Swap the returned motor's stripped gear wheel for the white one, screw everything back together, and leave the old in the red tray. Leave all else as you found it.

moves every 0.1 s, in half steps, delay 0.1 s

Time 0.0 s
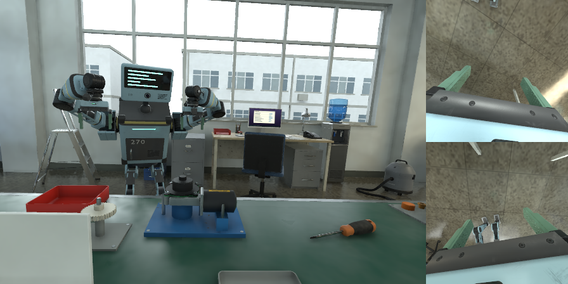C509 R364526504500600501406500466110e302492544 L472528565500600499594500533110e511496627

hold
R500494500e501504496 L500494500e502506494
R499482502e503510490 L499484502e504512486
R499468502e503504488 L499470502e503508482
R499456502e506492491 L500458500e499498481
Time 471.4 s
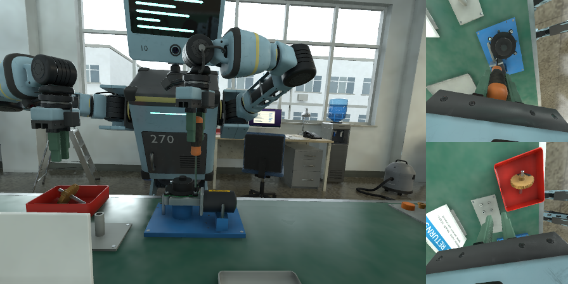C509 R405534384500600500497500600019e339492420 L491518388500600500549500587029e563463416

L500486500
L499488502
hold
hold
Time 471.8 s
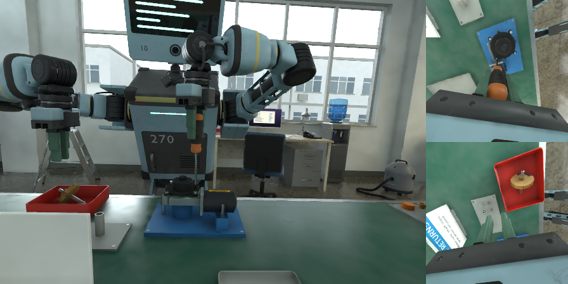C509 R405534384500600500497500600019e339492420 L491516388500600500549500587029e563462416

hold
L499502498
L499506498
L501510498
L500512500
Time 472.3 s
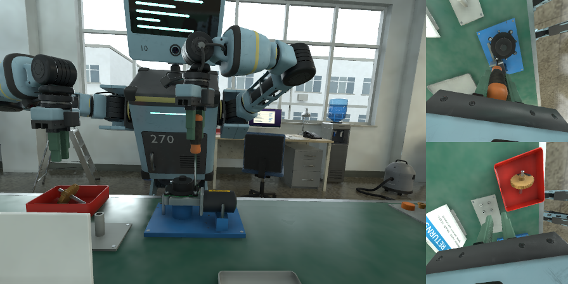C509 R405534384500600500497500600019e339492420 L491517388500600500549500587029e563462416

L500508500
hold
hold
L502502501500548500500
L503502503500598500500e510524492
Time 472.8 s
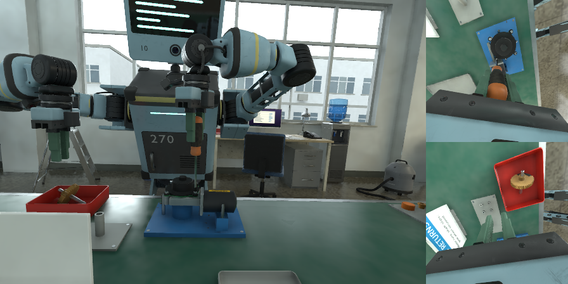C509 R405534384500600500497500600019e339492420 L491518388500600500553500585029e563464415

L506502502502616501500
L506502500502618501500e508526492
L506502500502618501500
L506502500500618500500
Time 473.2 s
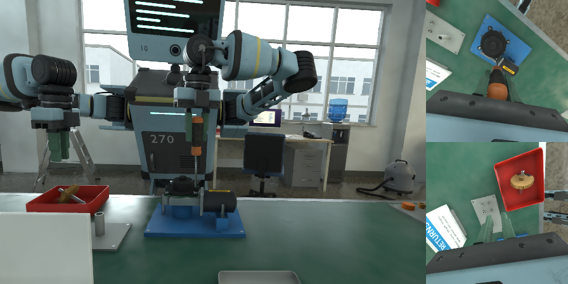C509 R405534384500600500497500600019e339492420 L492518388500600500599500516029e565470413

L505502497500618500500e506522493
L505502495500616500500
L503502495500616500500
L504502493500616500500e498522491
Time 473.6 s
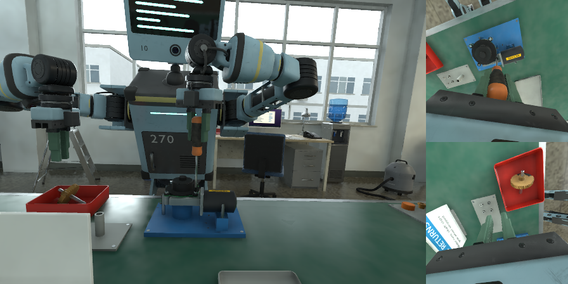C509 R405533384500600500497500600019e339492420 L493518388500600500575501434029e566475411

L502502492500616500500e498516493
L500502494498618499500e496522491
L500502494498618499500
L498502493500616500500e498518493
